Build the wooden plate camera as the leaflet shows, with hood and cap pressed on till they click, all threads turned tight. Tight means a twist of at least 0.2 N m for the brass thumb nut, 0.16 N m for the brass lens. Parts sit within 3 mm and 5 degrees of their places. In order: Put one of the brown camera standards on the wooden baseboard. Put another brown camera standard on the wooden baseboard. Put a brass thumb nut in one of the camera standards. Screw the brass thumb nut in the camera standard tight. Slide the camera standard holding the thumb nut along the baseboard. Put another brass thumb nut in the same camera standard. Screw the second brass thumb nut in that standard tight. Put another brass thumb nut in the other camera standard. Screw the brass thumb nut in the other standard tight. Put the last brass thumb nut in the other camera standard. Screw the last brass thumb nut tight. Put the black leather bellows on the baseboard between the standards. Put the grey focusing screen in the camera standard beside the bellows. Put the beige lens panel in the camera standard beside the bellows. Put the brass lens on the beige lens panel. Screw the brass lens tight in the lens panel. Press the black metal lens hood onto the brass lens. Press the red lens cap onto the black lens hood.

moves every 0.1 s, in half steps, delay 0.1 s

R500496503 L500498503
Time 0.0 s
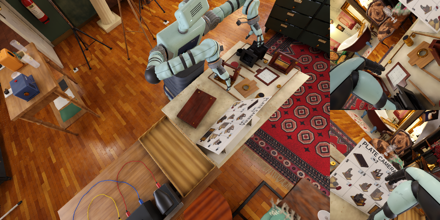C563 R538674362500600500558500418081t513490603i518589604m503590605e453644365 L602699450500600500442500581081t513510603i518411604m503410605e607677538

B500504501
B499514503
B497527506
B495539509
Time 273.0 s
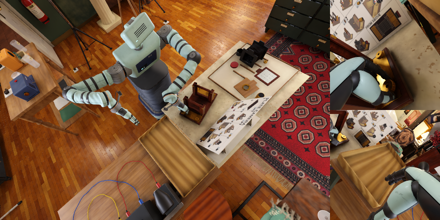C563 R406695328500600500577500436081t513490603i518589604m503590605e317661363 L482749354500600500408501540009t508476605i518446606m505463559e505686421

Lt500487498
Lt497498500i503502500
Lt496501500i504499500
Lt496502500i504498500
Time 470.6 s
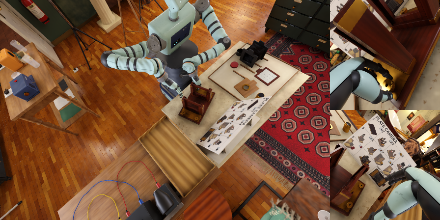C563 R474685362500600500577500436081t513490603i518589604m503590605e385642401 L509748404500600501436500577006t504473604i522446606m506463559e559701459

Lt495499500i504500500
Lt495501500i504498500
Lt498502500i501496500
Lt505506500i495493500
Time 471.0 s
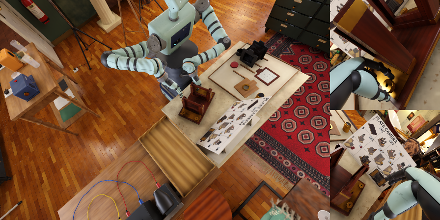C563 R474685362500600500577500436081t513490603i518589604m503590605e385642401 L509748404500600501436500577004t498472605i526447606m506463559e559701459

Lt512507500i489493500
Lt515506499i486495500
Lt512502499i490499500
Lt506496499i495505500
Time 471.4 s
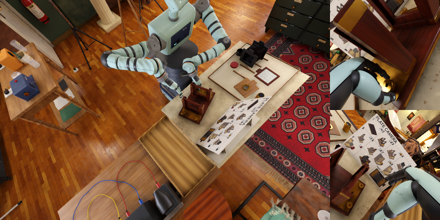C563 R474685362500600500577500436081t513490603i518589604m503590605e385642401 L509748404500600501436500577014t508478605i517439606m506463559e559701459

Lt502490498i500511498
Lt501488498i502513498
Lt498490498
Lt497491498
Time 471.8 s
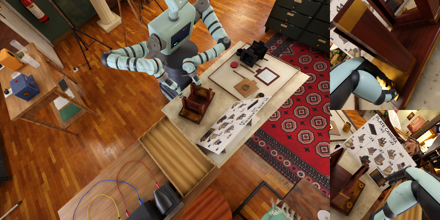C563 R474685362500600500577500436081t513490603i518589604m503590605e385642401 L509748404500600501436500577009t514475604i512442606m506463559e559701459

Lt496490497i503511497
Lt496489497i504511497
Lt496489498i505511497
Lt496487498i504512497
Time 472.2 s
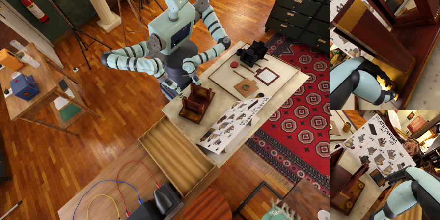C563 R474685362500600500577500436081t513490603i518589604m503590605e385642401 L509748404500600501436500577009t510474604i516443606m506463559e559701459

Li503512497
Lt499486498i502512497
Li500512497
Lt496498500i503501500
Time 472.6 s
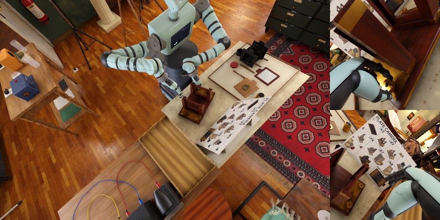C563 R474685362500600500577500436081t513490603i518589604m503590605e385642401 L509748404500600501436500577005t503472605i522446606m506463559e559701459

Lt495501500i504498500
Lt497502500i504497500
Lt502505500i498494500
Lt509507500i491493500
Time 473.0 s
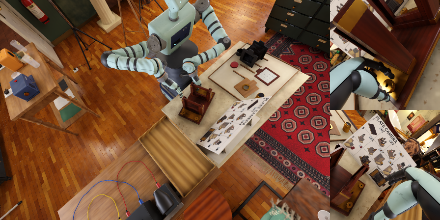C563 R474685362500600500577500436081t513490603i518589604m503590605e385642401 L509748404500600501436500577005t498472605i527446605m506463559e559701459

Lt515507500i486493500
Lt514504499i488497500
Lt508498499i493502500
Lt503492498i498509499
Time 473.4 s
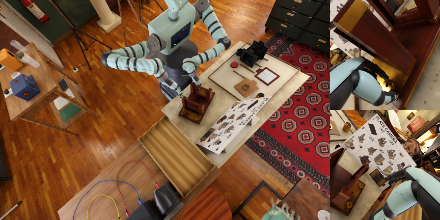C563 R474685362500600500577500436081t513490603i518589604m503590605e385642401 L509748404500600501436500577015t513478604i513438606m506463559e559701459

Lt501488498i501513498
Lt498490498
Li502511498
Lt497490498i503511498
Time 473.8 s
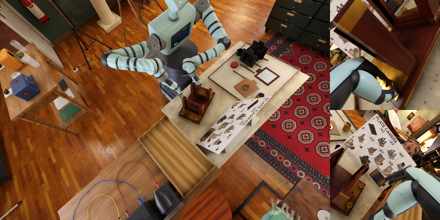C563 R474685362500600500577500436081t513490603i518589604m503590605e385642401 L509748404500600501436500577009t514475604i512442606m506463559e559701459

L500498503t496490497i504511497
Lt496489497i505511497
Lt496488497i504512497
Lt497487498i504512497
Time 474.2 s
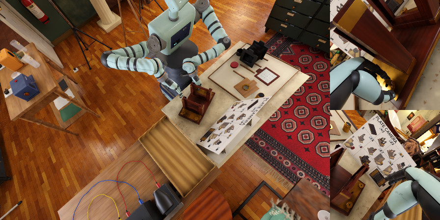C563 R474685362500600500577500436081t513490603i518589604m503590605e385642401 L509748404500600500436500577008t508474604i517443606m506463559e559701459

Lt498486498i502512497
Li501512497
Lt497497500i503502500
Lt496500500i504499500
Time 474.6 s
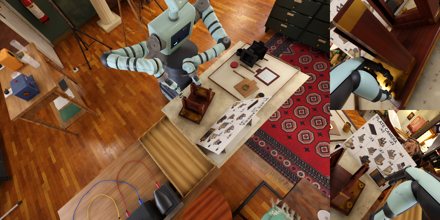C563 R474685362500600500577500436081t513490603i518589604m503590605e385642401 L509748404500600501436500577003t501471604i524447605m506463559e559701459

Lt496502500i504498500
Lt500504500i501496500
Lt506506500i494493500
Lt513507500i488493500
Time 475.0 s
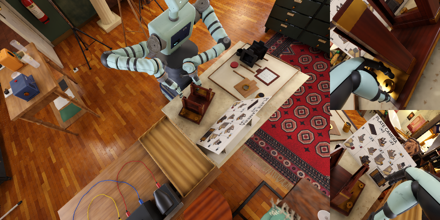C563 R474685362500600500577500436081t513490603i518589604m503590605e385642401 L509748404500600501436500577007t499473604i527444606m506463559e559701459

Lt515505500i486495500
Lt511501499i491500500
Lt505495498i496506499
Lt501489498i500512499
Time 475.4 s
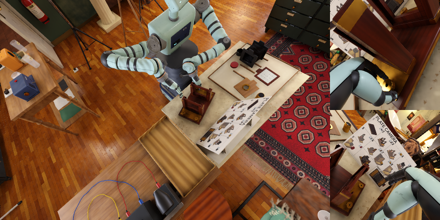C563 R474685362500600500577500436081t513490603i518589604m503590605e385642401 L509748404500600501436500577014t514478604i513439606m506463559e559701459

Lt500488498i501512498
Lt498490498
Lt497491498i503511498
Lt496490497i504511497
Lt495489497i504511497
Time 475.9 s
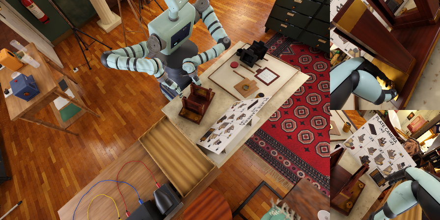C563 R474685362500600500577500436081t513490603i518589604m503590605e385642401 L509748404500600500437500577009t514475604i513442606m506463559e559701459

Lt495488498i504512497
Lt496487498i504512497
Lt497486498i503512497
Li501512497
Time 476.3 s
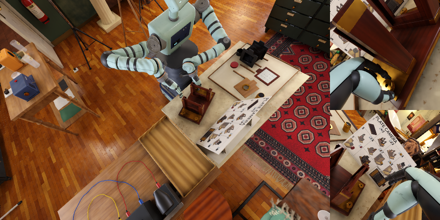C563 R474685362500600500577500436081t513490603i518589604m503590605e385642401 L509748404500600501436500577008t508474605i518444606m506463559e559701459

Lt500487498i499512497
Lt495499499i503501500
Lt495501500i505498500
Lt497503500i503496500
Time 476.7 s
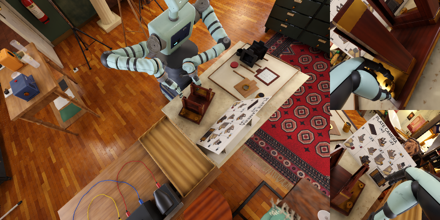C563 R474685362500600500577500436081t513490603i518589604m503590605e385642401 L509748404500600501436500577002t501471605i524448606m506463559e559701459

Lt503505500i497494500
Lt511507500i490493500
Lt515507500i486494500
Lt513503499i489498500
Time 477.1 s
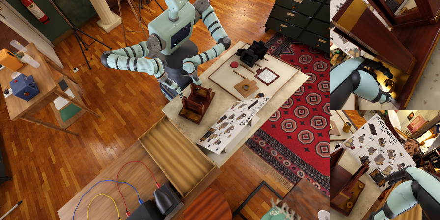C563 R474685362500600500577500436081t513490603i518589604m503590605e385642401 L509748404500600501436500577010t502475605i523442606m506463559e559701459

Lt507497499i494504500
Lt503491498i499510499
Lt501488498i501512498
Lt498490498i501511498
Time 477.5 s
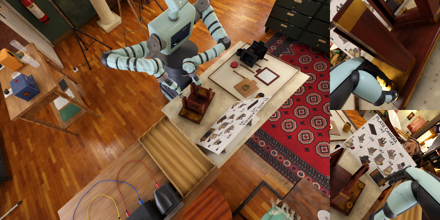C563 R474685362500600500577500436081t513490603i518589604m503590605e385642401 L509748404500600501436500577011t514476604i513442606m506463559e559701459

Lt497490498i502510498
Lt496490497i503511497
Lt496490497i504511497
Lt495489497i504511497
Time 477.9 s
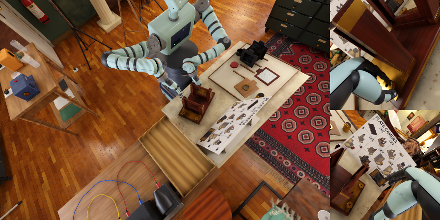C563 R474685362500600500577500436081t513490603i518589604m503590605e385642401 L509748404500600500436500577009t512475604i514443606m506463559e559701459

Lt496488498i504512497
Lt496487498i503512497
Lt498486498i502512497
Li500512497
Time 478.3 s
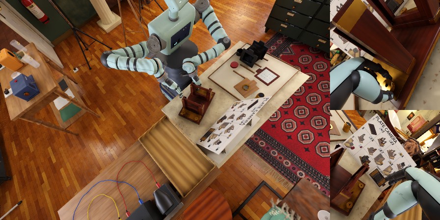C563 R474685362500600500577500436081t513490603i518589604m503590605e385642401 L509748404500600501436500577006t505473605i521445606m506463559e559701459

Lt496497500i503502500
Lt494500500i504499500
Lt495501499i504497500
Lt501504499i500495500
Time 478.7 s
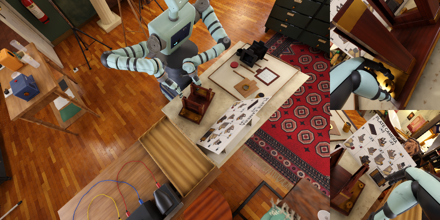C563 R474685362500600500577500436081t513490603i518589604m503590605e385642401 L509748404500600501436500577004t499472605i526447606m506463559e559701459

Lt508507500i493493500
Lt514508500i487493500
Lt514505500i487496500
Lt509499499i491501499
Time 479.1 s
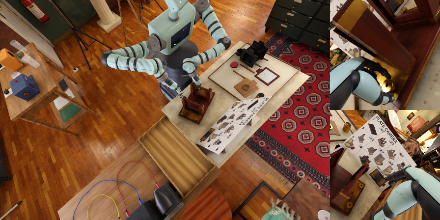C563 R474685362500600500577500436081t513490603i518589604m503590605e385642401 L509748404500600501436500577013t505477605i520440606m506463559e559701459

Lt504493499i497508499
Lt501488498i500512499
Lt498489498i502512498
hold
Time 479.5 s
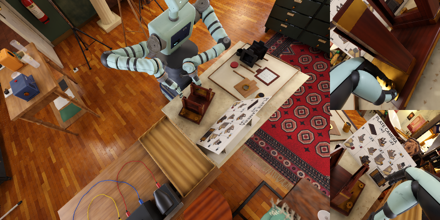C563 R474685362500600500577500436081t513490603i518589604m503590605e385642401 L509748404500600501437500577009t514475604i512442606m506463559e559701459

Lt498490497i503510497
Lt497490497i504510497
Lt496489497i504511497
Lt496488498i504511498
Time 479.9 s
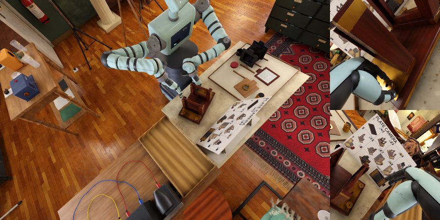C563 R474685362500600500577500436081t513490603i518589604m503590605e385642401 L509748404500600501436500577009t511475604i515443605m506463559e559701459

Lt497487498i504512498
Lt498486498i503512497
Li501512497
Lt496496500i503503500
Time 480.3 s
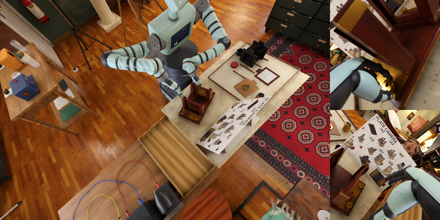C563 R474685362500600500577500436081t513490603i518589604m503590605e385642401 L509748404500600501436500577005t503472605i523446606m506463559e559701459

Lt496499500i504500500
Lt495501500i504498500
Lt499502500i502496500
Lt505506500i496493500
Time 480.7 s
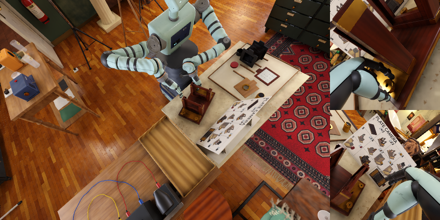C563 R474685362500600500577500436081t513490603i518589604m503590605e385642401 L509748404500600501436500577005t498472605i527446606m506463559e559701459

Lt512507500i489493500
Lt515506500i485495500
Lt511502499i489499500
Lt506496498i495505499
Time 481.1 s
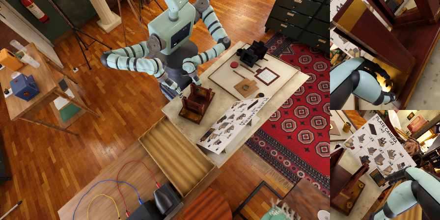C563 R474685362500600500577500436081t513490603i518589604m503590605e385642401 L509748404500600501436500577015t511478605i515438606m506463559e559701459

Lt502490497i500511498
Lt501488498i502512498
Lt498490498i502511498
Lt497491498
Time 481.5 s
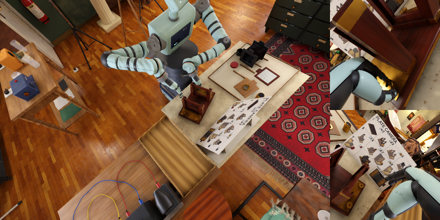C563 R474685362500600500577500436081t513490603i518589604m503590605e385642401 L509748404500600501436500577009t514475604i512442605m506463559e559701459

Lt497490498i503511498
Lt496489497i504511497
Lt496488497i505511497
Lt496487498i504512497
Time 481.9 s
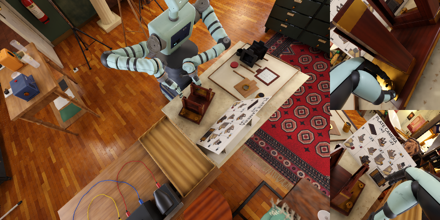C563 R474685362500600500577500436081t513490603i518589604m503590605e385642401 L509748404500600501436500577009t511475604i515443606m506463559e559701459

Li503512497
Lt499486498i501512497
Li500512497
Lt496498500i503501500
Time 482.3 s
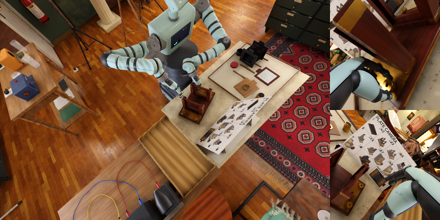C563 R474685362500600500577500436081t513490603i518589604m503590605e385642401 L509748404500600501436500577004t502471605i523447605m506463559e559701459

Lt495501500i505498500
Lt497502500i504497500
Lt502505500i498494500
Lt509507500i491493500
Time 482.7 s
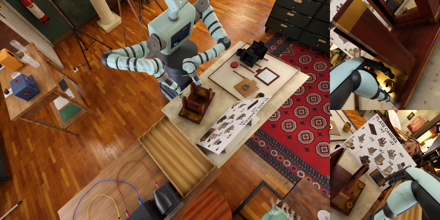C563 R474685362500600500577500436081t513490603i518589604m503590605e385642401 L509748404500600501436500577005t498472605i528445605m506463559e559701459

Lt514507500i486494500
Lt514504499i488497500
Lt508498499i493502500
Lt503492498i498509499
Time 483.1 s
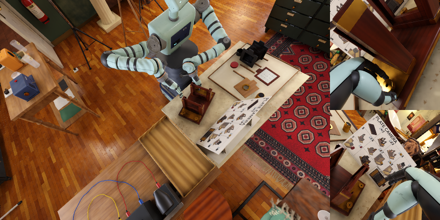C563 R474685362500600500577500436081t513490603i518589604m503590605e385642401 L509748404500600501436500577015t513478604i513438606m506463559e559701459

Lt501488498i501513498
Lt499490498
Lt498491498i502511498
Lt497490498i503511498
Lt496490497i504511497
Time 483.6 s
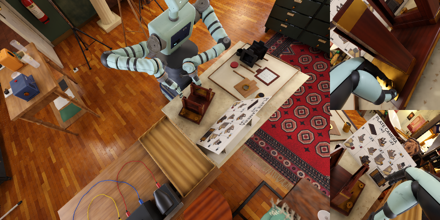C563 R474685362500600500577500436081t513490603i518589604m503590605e385642401 L509748404500600500436500577009t514475604i512442606m506463559e559701459

Lt496489497i505511497
L500498503t496488497i504512497
Lt497487498i504512497
Lt498486498i502512497
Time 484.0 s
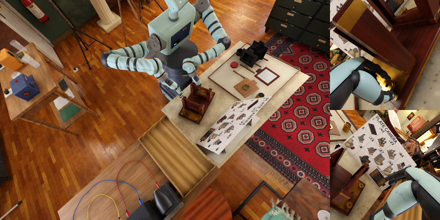C563 R474685362500600500577500436081t513490603i518589604m503590605e385642401 L509748404500600501436500577008t507474604i518444606m506463559e559701459

Li501512497
Lt497497500i503502500
Lt496500500i504499500
Lt496502500i504497500
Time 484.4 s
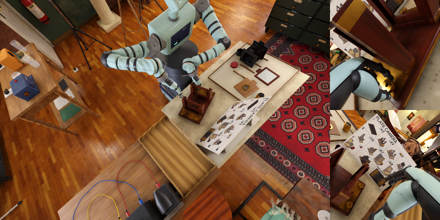C563 R474685362500600500577500436081t513490603i518589604m503590605e385642401 L509748404500600501436500577003t501471604i524448605m506463559e559701459

Lt500504500i501496500
Lt506507500i494493500
Lt513507500i488493500
Lt515505500i486495500
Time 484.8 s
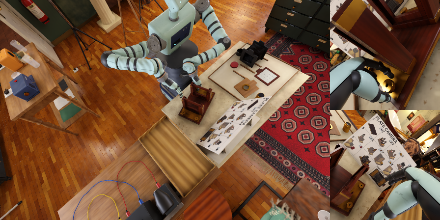C563 R474685362500600500577500436081t513490603i518589604m503590605e385642401 L509748404500600501436500577009t500474604i526443606m506463559e559701459

Lt511501499i491500500
Lt505494499i496506500
Lt501489498i500512499
Lt500488498i501512498
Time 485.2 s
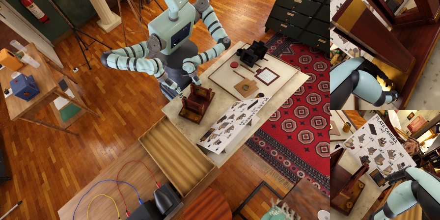C563 R474685362500600500577500436081t513490603i518589604m503590605e385642401 L509748404500600501436500577014t514478604i513439606m506463559e559701459

Lt498490498
Lt497490497i502511497
Lt496490497i503511497
Lt496489497i505511497
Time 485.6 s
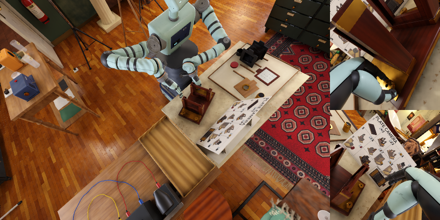C563 R474685362500600500577500436081t513490603i518589604m503590605e385642401 L509748404500600500437500577009t513475604i513443606m506463559e559701459

Lt495488497i505511497
Lt495487498i504512497
Lt497486498i503512497
Lt498486498i501512497
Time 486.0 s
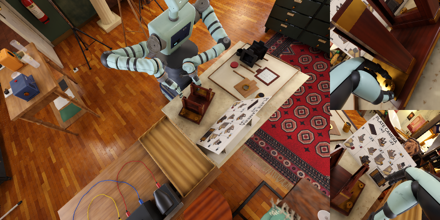C563 R474685362500600500577500436081t513490603i518589604m503590605e385642401 L509748404500600501436500577007t506473605i520445606m506463559e559701459

hold
Lt495498499i503500500
Lt495501499i505498500
Lt497503500i503497500
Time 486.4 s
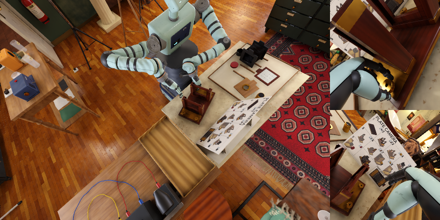C563 R474685362500600500577500436081t513490603i518589604m503590605e385642401 L509748404500600501436500577003t500471604i525447606m506463559e559701459

Lt503506500i497494500
Lt510507500i490493500
Lt515506500i486494500
Lt513503500i489498500
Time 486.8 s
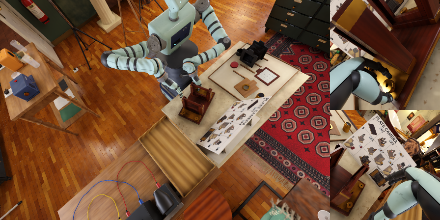C563 R474685362500600500577500436081t513490603i518589604m503590605e385642401 L509748404500600501436500577012t505477604i520440606m506463559e559701459

Lt507497499i494504499
Lt502491498i499510499
Lt500488497i501513498
Lt498490498i502511498
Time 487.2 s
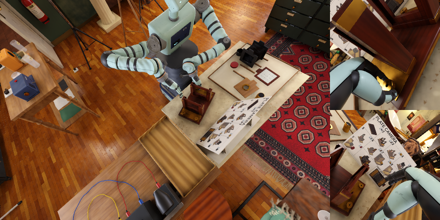C563 R474685362500600500577500436081t513490603i518589604m503590605e385642401 L509748404500600501436500577011t514476604i512442605m506463559e559701459

Lt498490498
Lt497490498i503510498
Lt497489498i504511498
Lt496488497i505511497
Lt496487497i504512497
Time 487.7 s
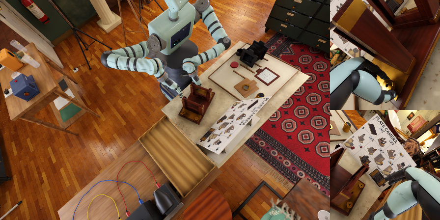C563 R474685362500600500577500436081t513490603i518589604m503590605e385642401 L509748404500600500436500577009t510475604i516443606m506463559e559701459

Lt497486498i503512497
Lt498486498i502512497
Li501512497
Lt496497499i503502500
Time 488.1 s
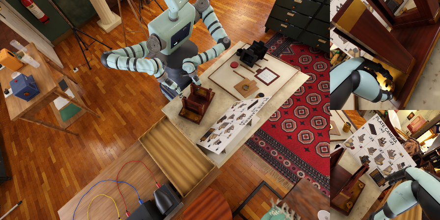C563 R473685362500600500577500436081t513490603i518589604m503590605e385642401 L509748404500600501436500577005t504472605i522446606m506463559e559701459

Lt495500499i504498500
Lt496502500i504497500
Lt501504500i500495500
Lt508507500i493493500
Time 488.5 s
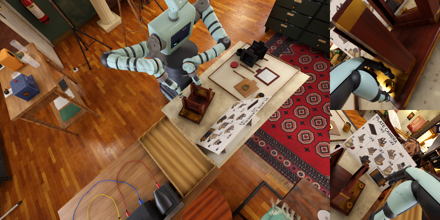C563 R474685362500600500577500436081t513490603i518589604m503590605e385642401 L509748404500600501436500577005t498472604i528446605m506463559e559701459

Lt514507500i486493500
Lt514505500i486495500
Lt509500500i491501500
Lt504493499i497508499
